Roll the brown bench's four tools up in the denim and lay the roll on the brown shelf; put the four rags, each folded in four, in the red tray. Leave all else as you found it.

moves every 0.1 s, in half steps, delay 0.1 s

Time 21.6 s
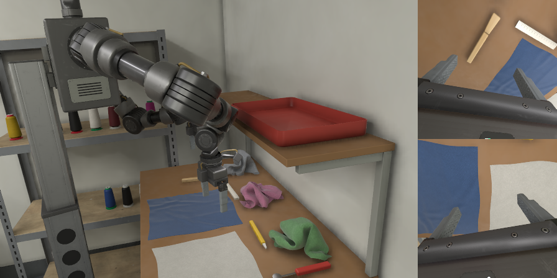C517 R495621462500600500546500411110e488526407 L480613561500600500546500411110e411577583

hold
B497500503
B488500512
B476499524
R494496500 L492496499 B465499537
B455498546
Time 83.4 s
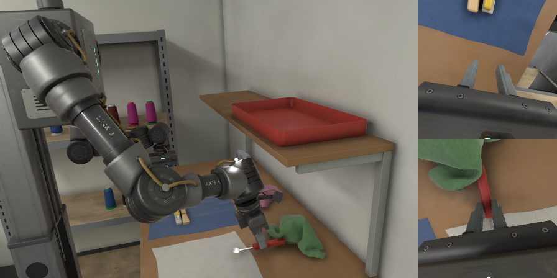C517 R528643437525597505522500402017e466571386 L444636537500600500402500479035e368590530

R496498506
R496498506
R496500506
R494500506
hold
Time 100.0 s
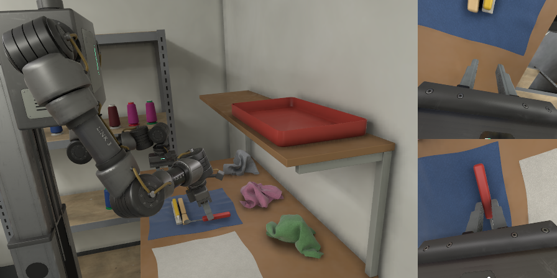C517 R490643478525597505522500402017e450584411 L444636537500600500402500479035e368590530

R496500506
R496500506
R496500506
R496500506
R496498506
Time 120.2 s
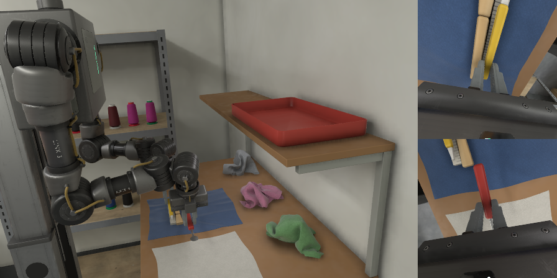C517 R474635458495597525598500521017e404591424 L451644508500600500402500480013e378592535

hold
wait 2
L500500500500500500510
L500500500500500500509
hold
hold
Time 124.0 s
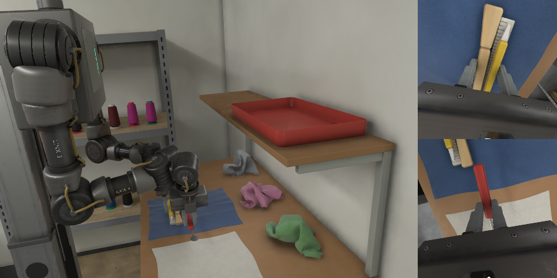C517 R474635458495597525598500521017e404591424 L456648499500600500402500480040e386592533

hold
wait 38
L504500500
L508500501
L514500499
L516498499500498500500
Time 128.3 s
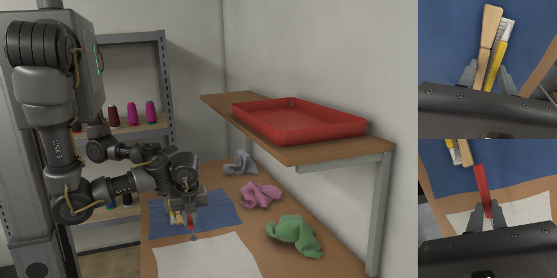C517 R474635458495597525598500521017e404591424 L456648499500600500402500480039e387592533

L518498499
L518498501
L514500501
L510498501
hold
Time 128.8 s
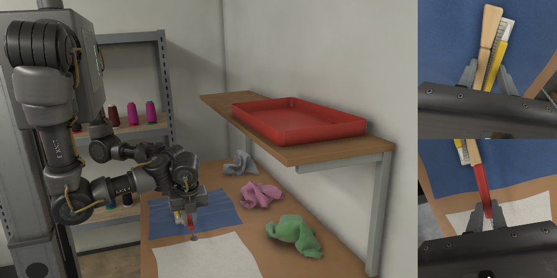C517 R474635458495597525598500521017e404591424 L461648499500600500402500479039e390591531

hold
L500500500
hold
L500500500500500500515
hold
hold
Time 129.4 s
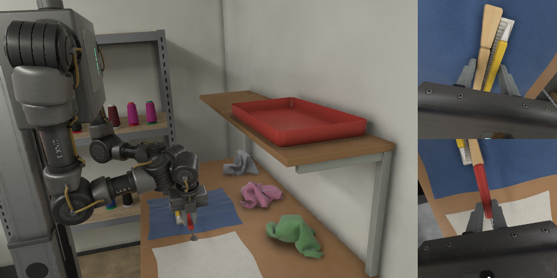C517 R474635458495597525598500521017e404591424 L461648499500600500402500479050e391591531

hold
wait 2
L500474502
L498452504
L491448515
L479462533500500500497
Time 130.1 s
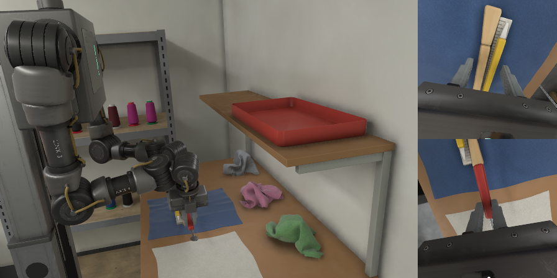C517 R474635458495597525598500521017e404591424 L461643499500600499402500479054e390591530

L461474559502498500496
L446484580
L435492587500500500497
L433498583
L434502575502500500497
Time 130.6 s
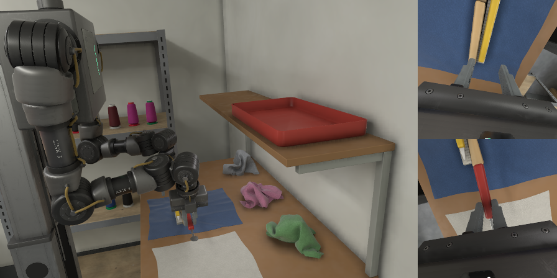C517 R474635458495597525598500521017e404591424 L451636515500600499402500478047e376592533

L437502567
L448504554502500500497
L463504537
L481502519
L494500506
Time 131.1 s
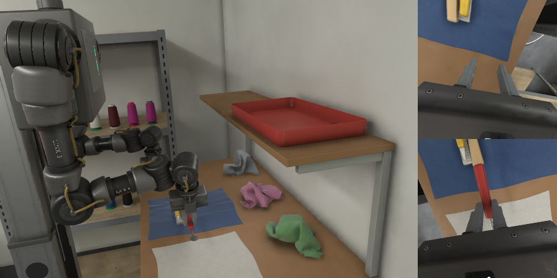C517 R474635458495597525598500521017e404591424 L436637530500600500402500478041e359589533

hold
hold
hold
hold
hold
hold
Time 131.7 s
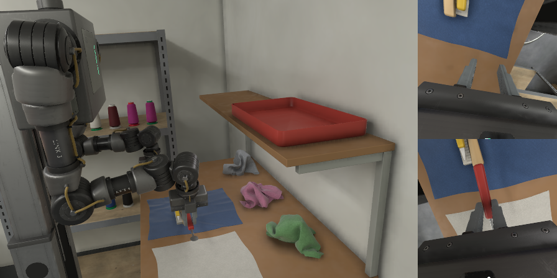C517 R474635458495597525598500521017e404591424 L435637531500600500402500478041e358589533

hold
R496500520500500494500
R491500543501500488500
R485500565499500482500
R482500579500500478500
R479502587501500482500
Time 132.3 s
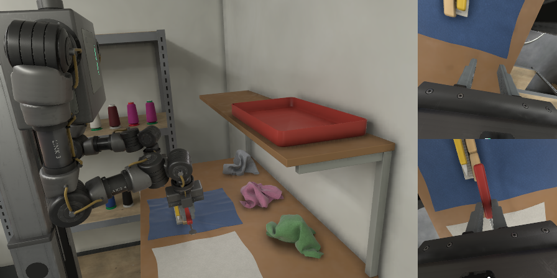C517 R472636468504597524597491521017e402591422 L435637531500600500402500478041e358589533

R479502589501498488500 L500500500
R477500596
R474502598502500498500
R474502598
R477506589
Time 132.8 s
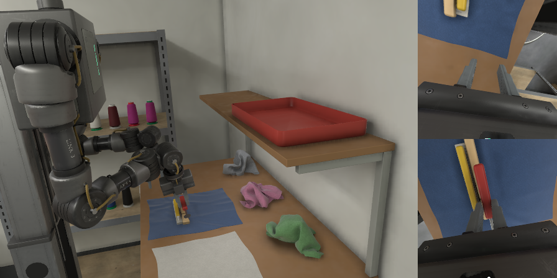C517 R466637492511596525596483521017e411591419 L436637531500600500402500478041e358589533

R486512557
R492516531
R495512510e493496515
Re495498508
hold
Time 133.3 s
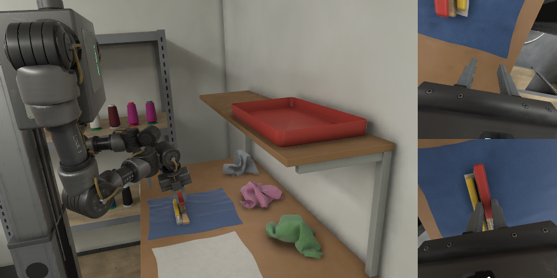C517 R463639503511596525596483521017e413590428 L435637531500600500402500478041e358589533

hold
hold
R502500500
R502502500
hold
R500504500
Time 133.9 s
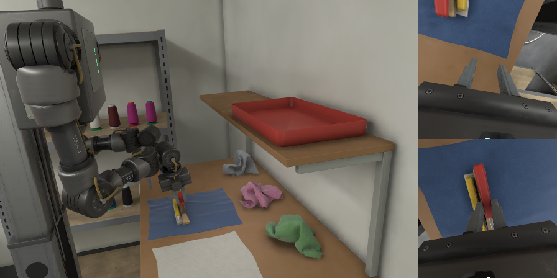C517 R463640503511596525596483521017e413590428 L435637531500600500402500478041e358589533

R500504500
R500506498
hold
R500502500
hold
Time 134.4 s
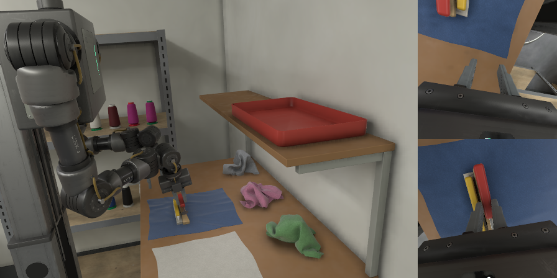C517 R463641503511596525596483521017e412590428 L435637531500600500402500478041e358589533

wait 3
R500502498
hold
R500504498
R500504500
R500504498
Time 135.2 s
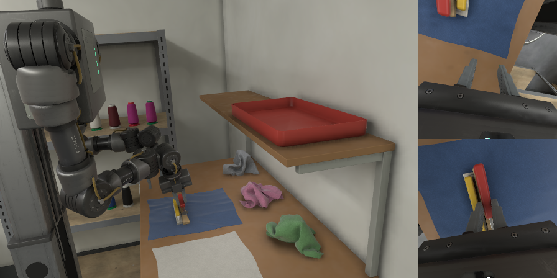C517 R464641503511596525596483521017e411590428 L435637531500600500402500478041e358589533

R500500500
hold
R500500500
hold
hold
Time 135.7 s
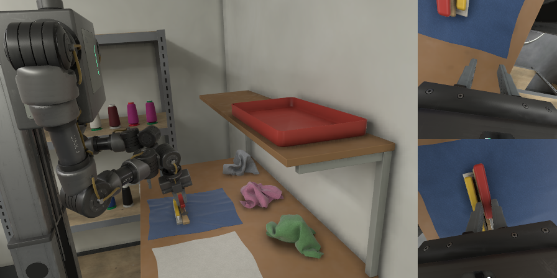C517 R464642503511596525596483521017e411590429 L435637531500600500402500478041e358589533

hold
R498500498
R496500498
hold
R498500500
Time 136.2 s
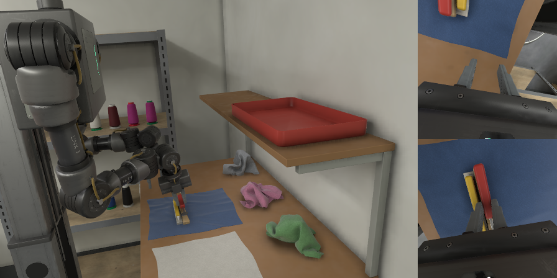C517 R463642503511596525596483521017e411590428 L435637531500600500402500478041e358589533

hold
hold
R500500500498500500510
R500500500498500500506
hold
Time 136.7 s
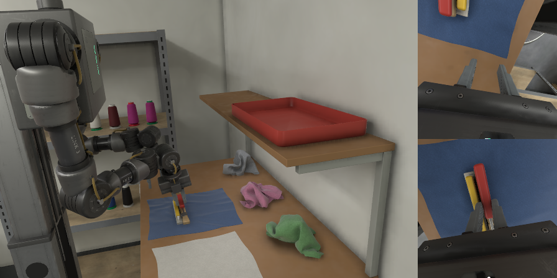C517 R463642503511596525596483521025e411590428 L435637531500600500402500478041e358589533

hold
hold
hold
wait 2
R498478496 L500500496
R497460490498500500508 L499500490
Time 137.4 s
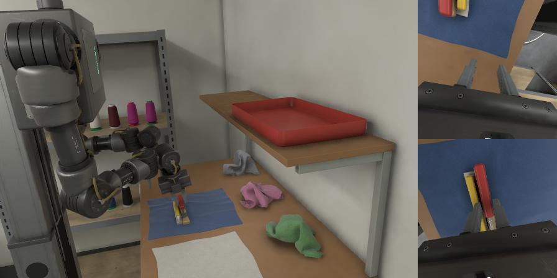C517 R463641503511596524596483521023e412590428 L435637531500600500402500478041e358589533

R490466467494502504500 L497502482
R482486442487502507511 L498504474
R472496420483502507500 L496506468
R459500409479502508505 L495508463
R449506412479502510500 L495510460
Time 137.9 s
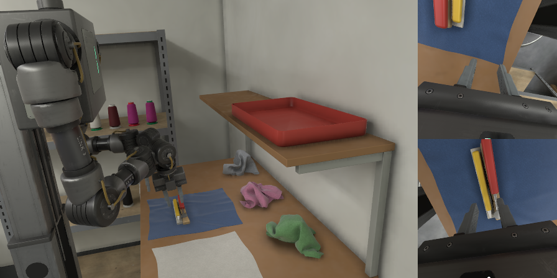C517 R458635489509598515597488521041e420591416 L435638525500600500402500478041e358589535

R439514427481502511503 L495512460500500500504
R434526443483500509500 L493516459
R435538455487500509500 L491520463
R454542472 L492526473
R475536488 L495528486
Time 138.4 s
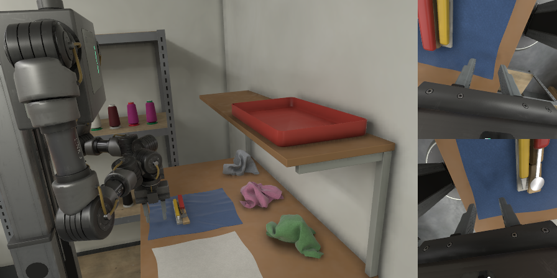C517 R443642473501600501598499521044e422591401 L433642515500600501402500478045e360589540

R492520499 L498520496498502500500
R498508502 L500508500
hold
hold
R500498500498500500500 L500500500500500500497
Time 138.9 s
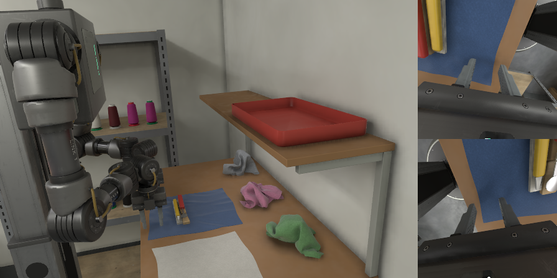C517 R441645473500600501598499521044e417591401 L433645514500600500402500479045e360589542

R498500500 L500500500500500500497
R498504500498498500496 L498502500500500500497
R494506498 L498506500
R494508498 L496508498
R494508498 L498508498
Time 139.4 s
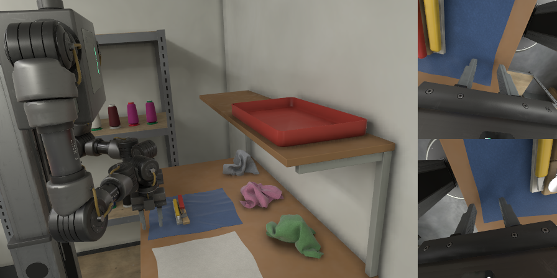C517 R440646472500600500598500522041e418591401 L432646514500600500402500479040e360589542

R498508500 L500508500
R500510500 L500510500
R500510500 L500510500
R500508500 L500508500
R500506500 L500506500
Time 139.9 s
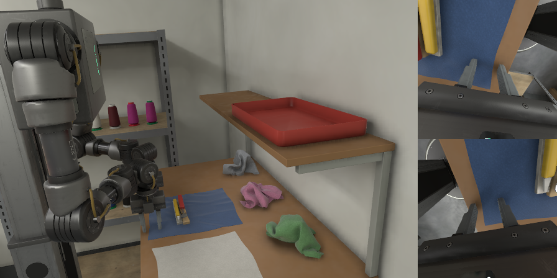C517 R440649472500600500598500522040e416591401 L432649514500600500402500479040e361589543

hold
R500500500 L500500500
hold
hold
hold
hold
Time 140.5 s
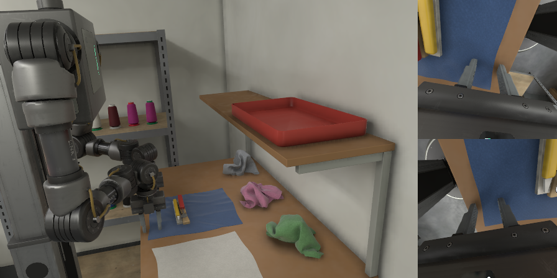C517 R440649472501600500598500522040e416591401 L432649514500600500402500479040e361589543

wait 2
R500502500 L500502500
hold
R500504500 L500504500
R500504500500500502489 L500504500500498502490
R502504500 L502504500
R506504500500500500479 L506504500500500502480
R508504501 L508504503
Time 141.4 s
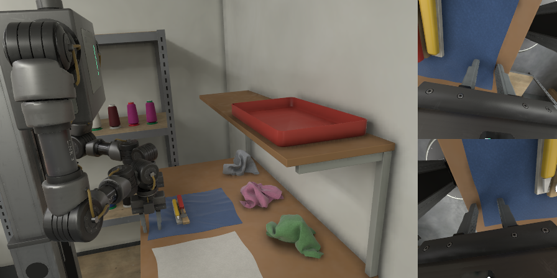C517 R440649472500600500598500522031e415591402 L433649514500600500402500478025e361589543

R508504501498500502490 L506504502500500500490
R508504501498500502490 L508504503
R508504503500500500493 L508504503500500502495
R508504501500500500500 L510504503500500502495
R508504501 L508504503
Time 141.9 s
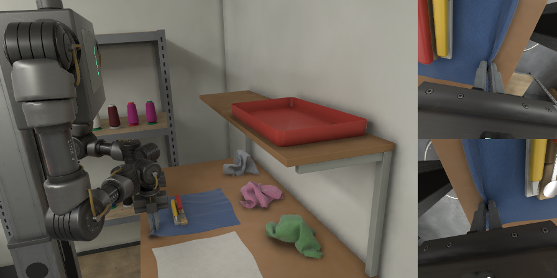C517 R442649473501600500598499522007e415592403 L435649514500600500402500478006e362590542

R508504501 L506504502
hold
L502504502500500500490
hold
hold
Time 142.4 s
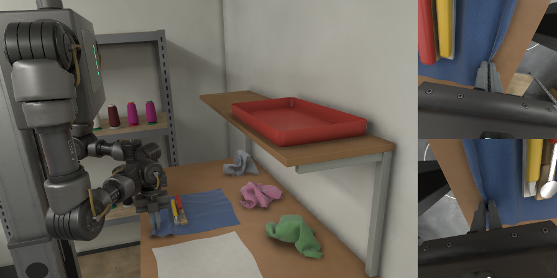C517 R443649473500600500598500522007e415592403 L435649514500600500402500478003e363590541

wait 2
R502496500 L502496502
R504488500 L504488502
R508478503 L508480503
R510472503 L510474501
R512470503 L512472503
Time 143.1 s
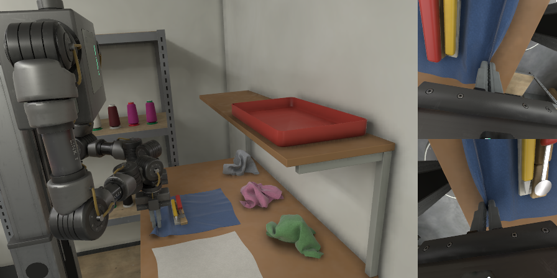C517 R444646473500600500598500522006e417592403 L437646515500600500402500478003e363590540

R514470503 L516474503
R518472503 L518476503
R522474504 L520478506
R524478506 L522478506
R526480506 L524480506
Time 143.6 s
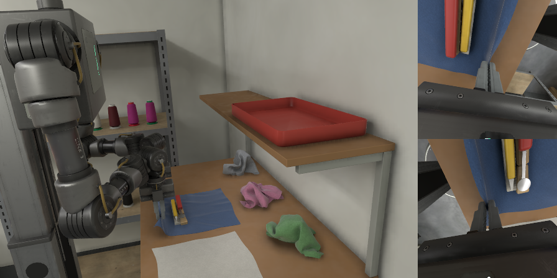C517 R449638474500600500598500522006e422591403 L441639516500600500402500478003e366590536

R526482506 L524484506
R528484506 L526486506
R530488506 L528488506
R530492506 L528492506
R524494506 L524494506
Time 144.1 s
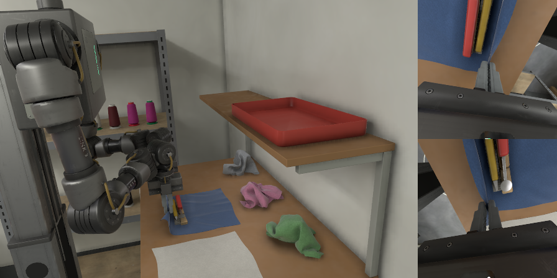C517 R456634476500600500598500522006e426591407 L447636517500600500402500478003e372591532

R518496505 L518496503
L510498503
hold
L500500500
hold
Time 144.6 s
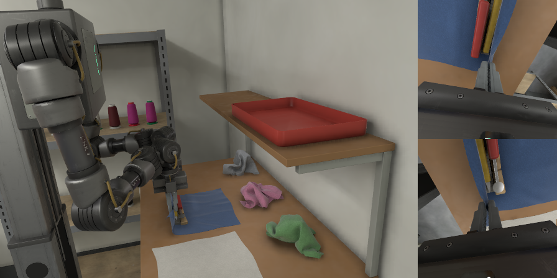C517 R459634477500600500598500522006e427591409 L451635518500600500402500478003e376592531

hold
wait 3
R506500500 L504500500
R512502501 L510500501
R518504503 L516502503
R522506504 L518504503
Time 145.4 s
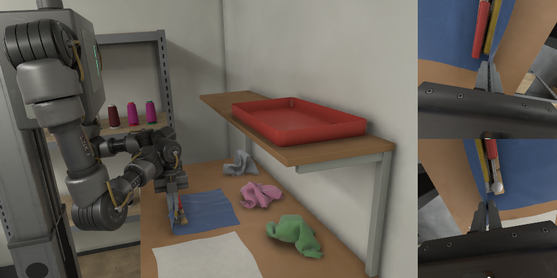C517 R460634477500600500598500522006e427591410 L452635518500600500402500478003e376592531

R522508504 L518506503
R520508504 L518506503
R520510504 L518508503
R520512506 L516510503
R518514505 L516512503
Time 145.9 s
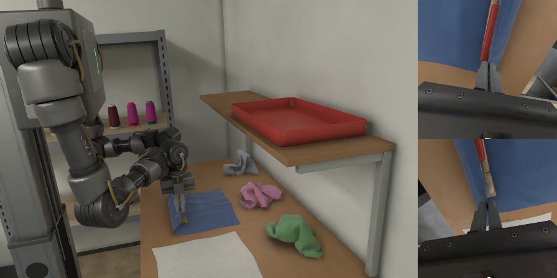C517 R465636478500600500598500522006e427591413 L456636519500600500402500478003e381592531

R516516503 L516512503
R514514501 L512512503
R508510501 L508508503
R504504500 L504504502
hold
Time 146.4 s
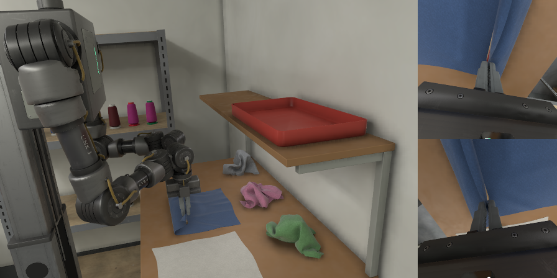C517 R469640479500600499598500522006e427591416 L460639519500600500402500478003e384592532

hold
L500500500
R502500502
R504502502 L504502500
R508502503 L508502503
R512504503 L512502503
R512502503 L514502503
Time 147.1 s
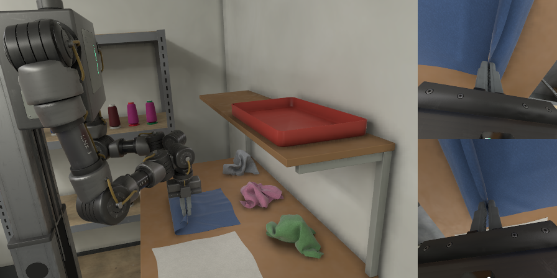C517 R470640479500600500598500522006e427591417 L461640520500600500402500478003e385592532

R510502503 L512504503
R506502502 L506502500
hold
R500500500 L500500500
hold
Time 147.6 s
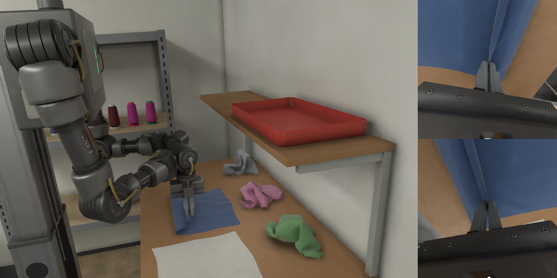C517 R472641480500600499598500522006e427590419 L463640520500600500402500478003e387592532

hold
R504498500500500500507 L504500500500500500510
R508498501500500500526 L508500503500502500527
R514500503 L516500503
R520500506502500500514 L522500504500500498519
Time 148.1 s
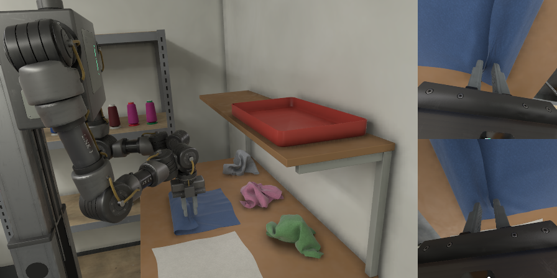C517 R473640480500600500598500522030e428590419 L464640521500600500402500479026e387592532

R526498506 L526500506
R526498504 L526500506500500500500
R526498506 L526498506
R526496506500500500503 L526496506500500500503
R526494506 L526496506
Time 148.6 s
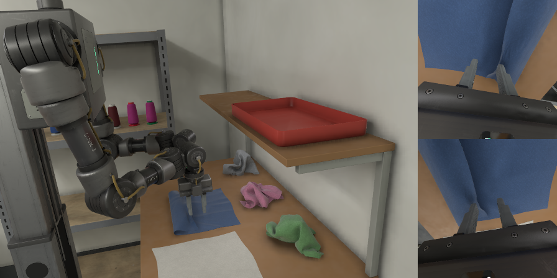C517 R479640481500600500598500522037e430589423 L470640522500600500402500479038e393591532

R526494504 L526494506
R524494506 L524494504
R524490506 L526490504
R522488506 L524488504
R522488504 L524488504
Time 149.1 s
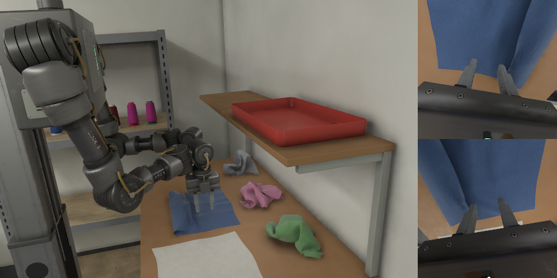C517 R486638483500600500598500522040e433588427 L477638523500600500402500479041e400590531

R518490503 L518490503
R512492501 L512492503
R504496500
L502498500
hold
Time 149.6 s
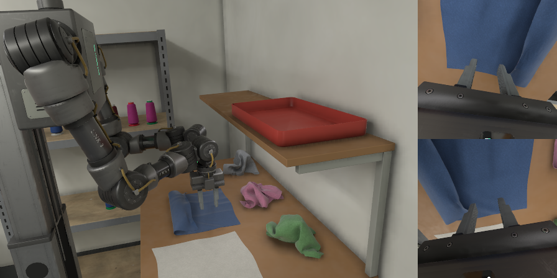C517 R490636483500600500598500522040e436587429 L481636524500600500402500479041e404589531

hold
hold
hold
hold
hold
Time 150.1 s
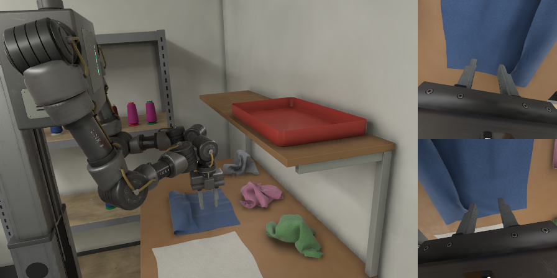C517 R489636483500600500598500522040e436587429 L481636524500600500402500479041e404589531

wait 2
R513504493 L509504509
R527508484 L523508518
R544514479 L538512527
R554518480 L548518532
R557520486 L552520532
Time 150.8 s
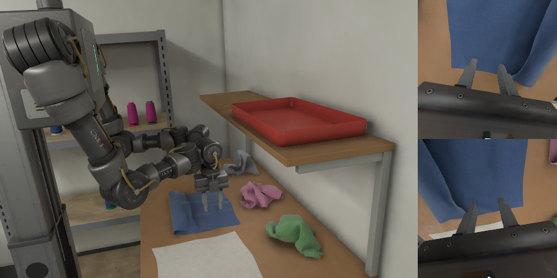C517 R494638481500600500598500521040e438586429 L485638527500600500402500479041e408588532

R553520492 L550520528
R532512496 L531512516
R512504499
L500498500
R500498498
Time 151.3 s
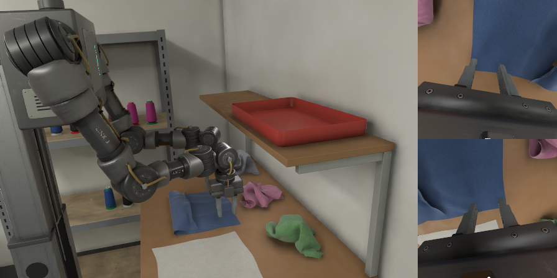C517 R505642479499600500598500522040e442584434 L494642533500600500402500479041e417586535

R516508499e510496497 L516508505
R538520503e527488508 L537520515
R540526503500502500500 L541526515
R526526504 L525526508
R508516501500500500500 L508516503
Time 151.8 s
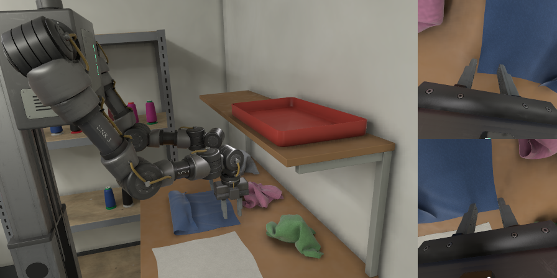C517 R510645479500600500598500521040e447582435 L500645535500600500402500479041e423583537

hold
hold
hold
hold
hold
